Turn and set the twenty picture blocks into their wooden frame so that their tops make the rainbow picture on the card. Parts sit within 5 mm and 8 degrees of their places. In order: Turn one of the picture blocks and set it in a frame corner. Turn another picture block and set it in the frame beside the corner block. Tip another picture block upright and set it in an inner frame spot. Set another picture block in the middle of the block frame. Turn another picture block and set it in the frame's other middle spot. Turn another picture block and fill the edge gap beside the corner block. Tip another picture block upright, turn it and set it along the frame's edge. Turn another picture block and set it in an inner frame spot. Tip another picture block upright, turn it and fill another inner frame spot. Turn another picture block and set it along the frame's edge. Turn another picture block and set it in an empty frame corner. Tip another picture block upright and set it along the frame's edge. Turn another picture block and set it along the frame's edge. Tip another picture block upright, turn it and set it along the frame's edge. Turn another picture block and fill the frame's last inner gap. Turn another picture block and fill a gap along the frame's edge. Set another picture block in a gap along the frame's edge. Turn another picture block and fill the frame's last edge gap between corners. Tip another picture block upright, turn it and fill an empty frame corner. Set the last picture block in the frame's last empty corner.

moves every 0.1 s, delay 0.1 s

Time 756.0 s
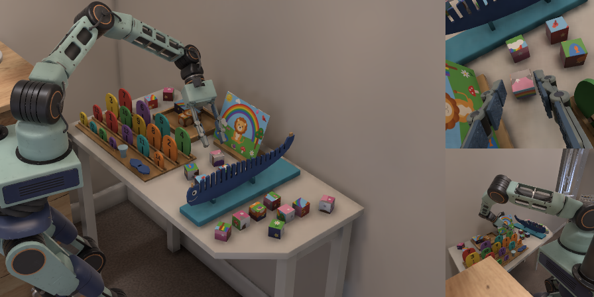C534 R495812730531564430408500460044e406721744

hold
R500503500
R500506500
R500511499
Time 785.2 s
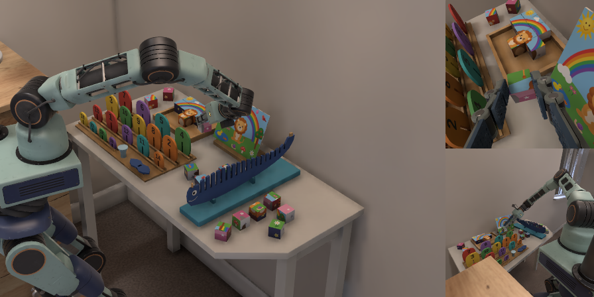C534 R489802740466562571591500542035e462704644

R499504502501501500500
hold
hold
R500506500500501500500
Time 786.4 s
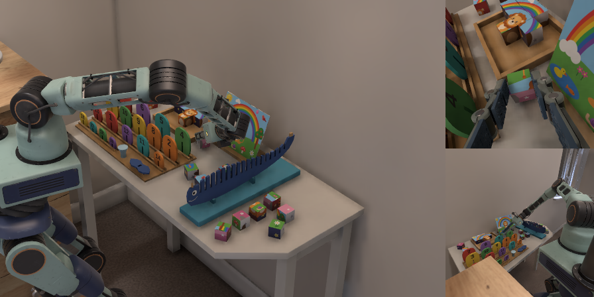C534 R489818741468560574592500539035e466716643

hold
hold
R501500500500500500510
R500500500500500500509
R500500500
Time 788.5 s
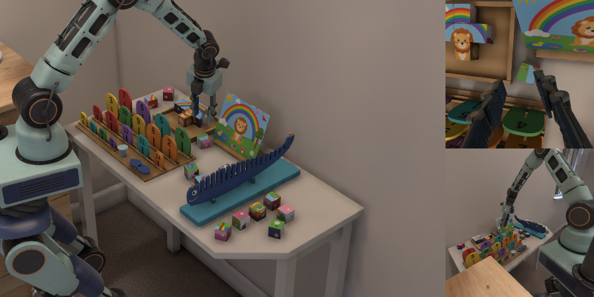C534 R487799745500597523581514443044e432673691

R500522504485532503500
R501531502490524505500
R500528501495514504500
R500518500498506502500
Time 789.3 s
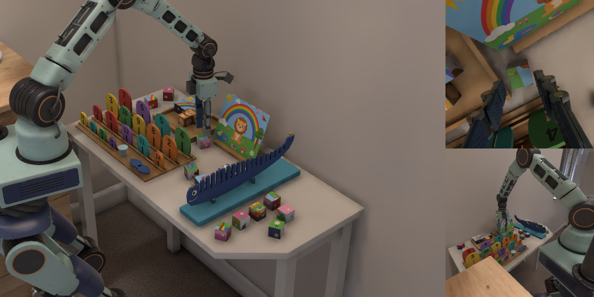C534 R487811747500600500541500409044e429685712

R501505500
R501511500
R501513500
R501512500
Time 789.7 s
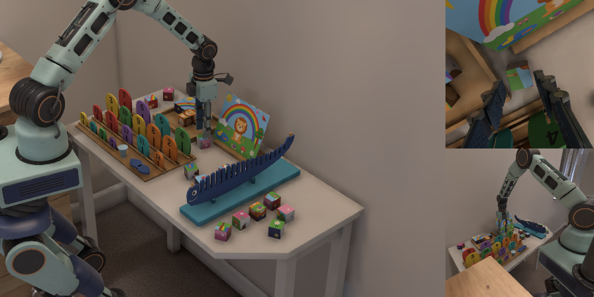C534 R487813747500600500541500409044e430686712

R500508500
R500504501
hold
R500501500
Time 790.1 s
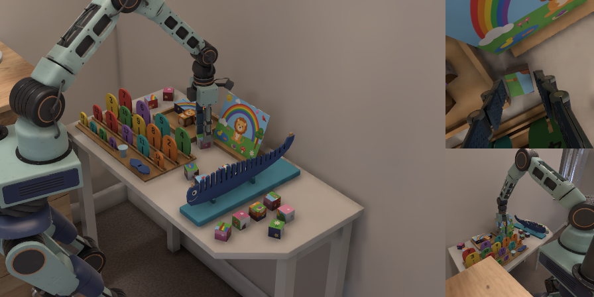C534 R487817747500600500541500409044e431688713

R500501500500500500481
hold
hold
hold
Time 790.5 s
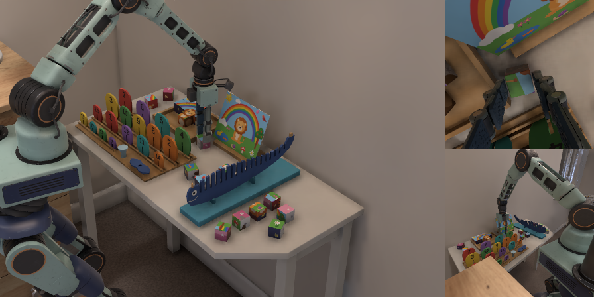C534 R487817747500600500541500409035e431688713

hold
hold
R499489500
R499479501500498500500
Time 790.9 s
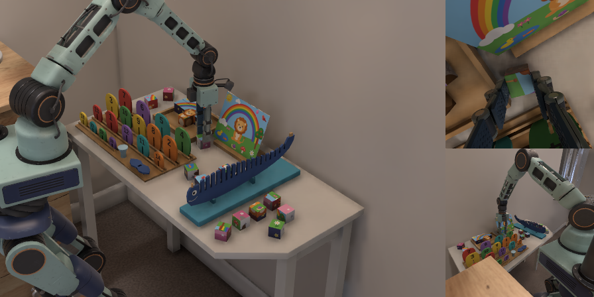C534 R487817747500600500541500409035e431688713

R498471504500491500500
R497471508500481500500
R495481513500470501500
R493493517500462501500
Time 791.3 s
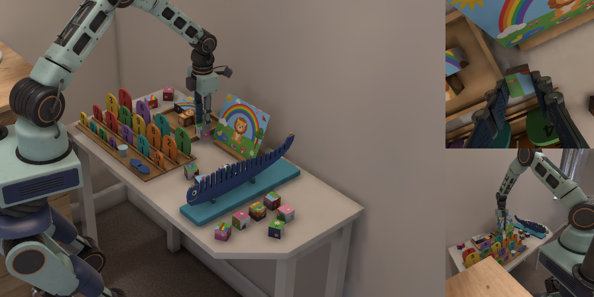C534 R486806749501600500554500416035e428682710

R492500520501457500500
R492500519501455500500
R492499519501456500500
R492500520501456500500
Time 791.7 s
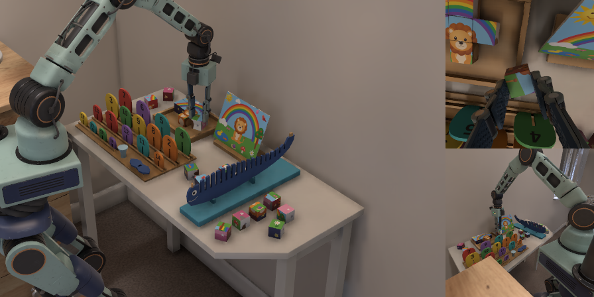C534 R483805757500600500593500463035e430683709

R491500520501456500500e504506503
R492500519501456500500
R492500519501459500500
R494500515500464500500
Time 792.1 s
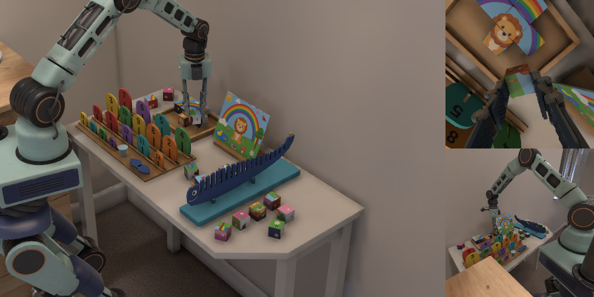C534 R479805765500600501596500528035e432685709

R496500511500476500500
R497500506501487500500
R499500502501495500500
hold
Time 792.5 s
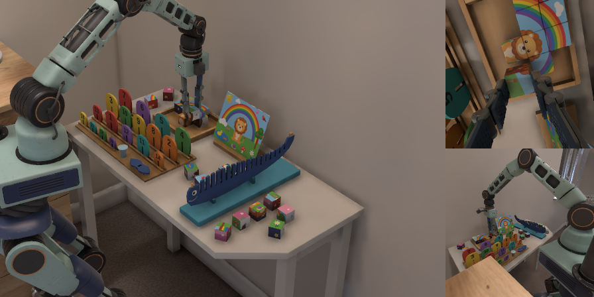C534 R477805770500600501578500562035e434687710

hold
R500503500499500499500
R500508501
R500514503
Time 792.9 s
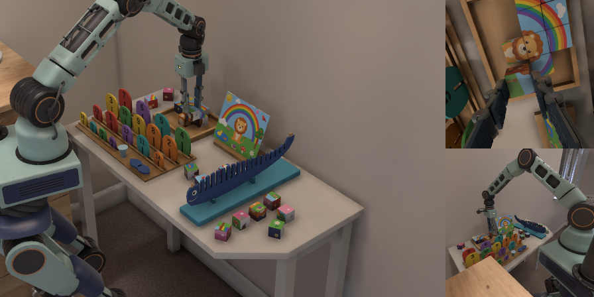C534 R477806770500600500578500563035e434688710

R500518503
R500517503
R500513502
R500509501
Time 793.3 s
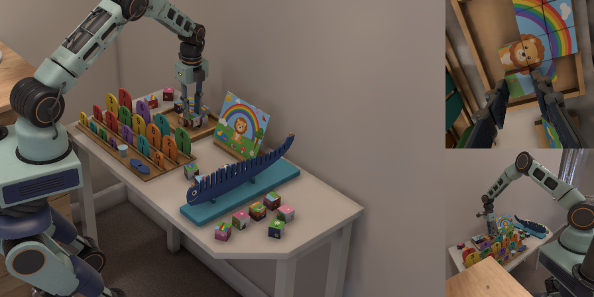C534 R477813771500600500578500563035e435692713

R500505500
R500502500
hold
hold
R500500500499499500510
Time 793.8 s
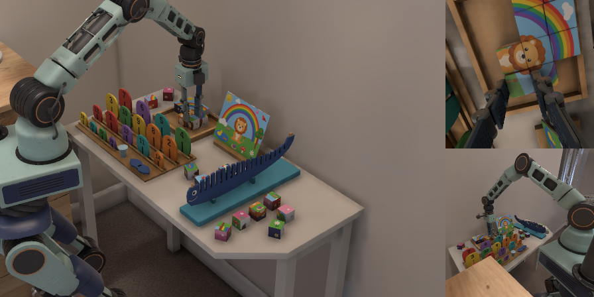C534 R477815772500600500578500563035e436693713

R500500500499499500509
R500500500500500500500
hold
hold
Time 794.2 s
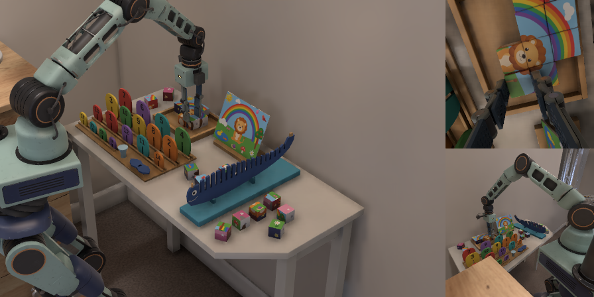C534 R477815772500600499577500564035e436693714

hold
R500498499
R501490495500503500500
R502477488500507500500
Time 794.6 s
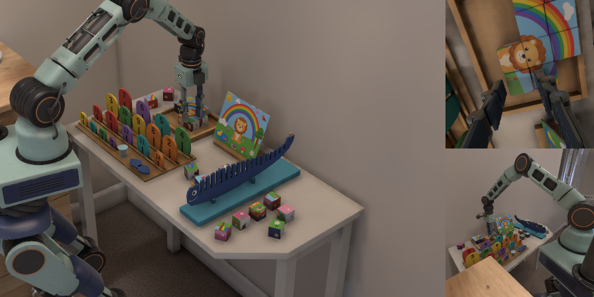C534 R477814771500600500577500563044e436693713

R505459472500515500500
R508444456500524500500
R510441444500531500500
R511449439499534500500
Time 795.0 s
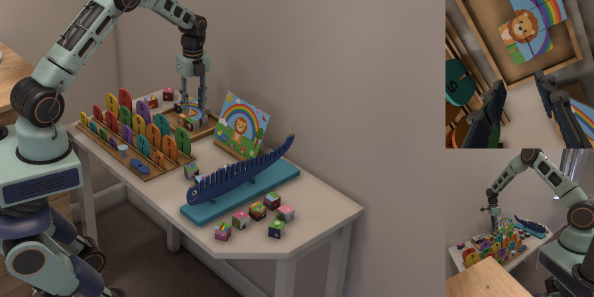C534 R479798760501600500589499545044e431680704

R511469436499535501500
R512487435499536501500
R512498435499536501500
R512500436499535501500
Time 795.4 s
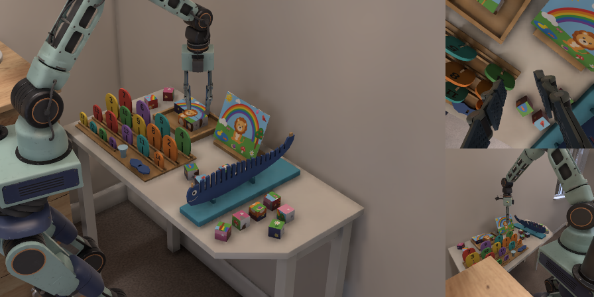C534 R484783733501600500600499495044e424667689

R512500436499535500500
R512499437499535500500
R511499438499535500500
R511500438499534500500
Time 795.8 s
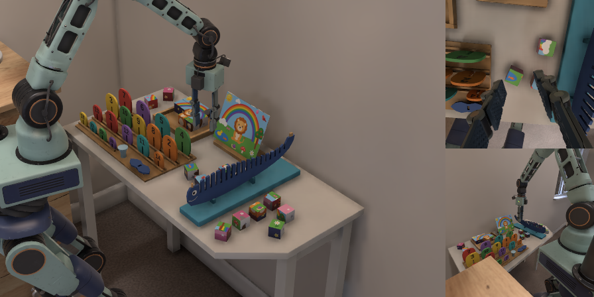C534 R489783705500600500583500444044e422662680

R511500438500534500500
R512500437500535500500
R512500436499535500500e507503491
R512502437499535500500
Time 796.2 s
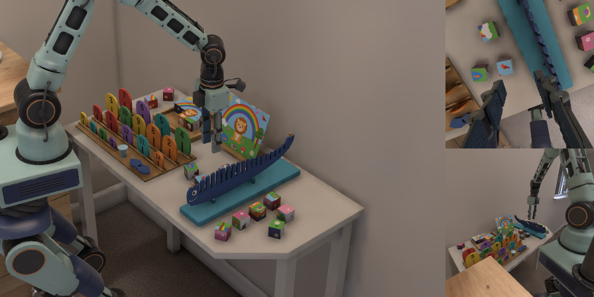C534 R494783678500600500544500410044e423662673

R511514438499534500500
R512530437499534500500
R511549442499532500500
R509559450499528499500
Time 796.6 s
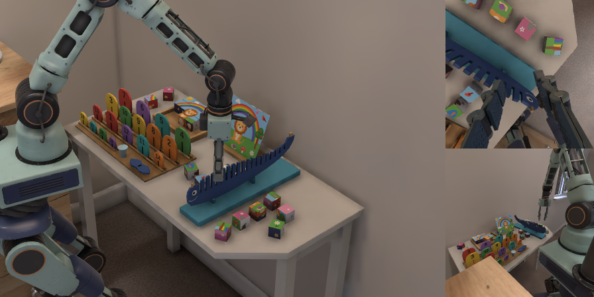C534 R499790650500600500493500400044e432666669

R506550465499519499500
R504530481500510499500
R502513494
hold
